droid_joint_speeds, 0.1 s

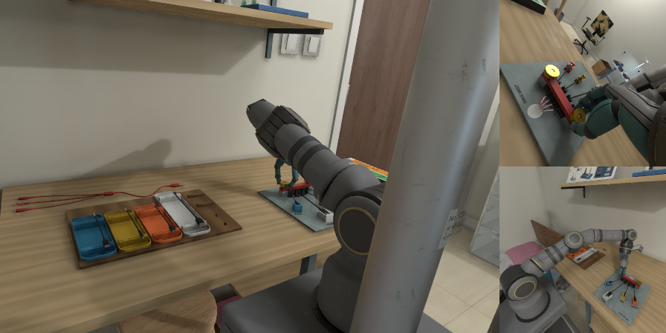R joints -3 71 -56 43 24 106 128, 497 -202 50, 1 -1 -100, -95 -31 -1, 19, tips 11 23 104, 20 54 105, 4 54 106. Torso joints 471. Base. Camera -179 406 409, 77 -54 -33, -55 -83 9

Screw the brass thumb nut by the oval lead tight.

[0.03, 0.01, 0.01, -0.04, 0.02, 0.05, 0.03, 0.95, 0.000, 0.000, 0.000, 0.000, 0.000, 0.000, 0.000, 0.000, 0.000, 0.000, 0.000, 0.000, 0.00]
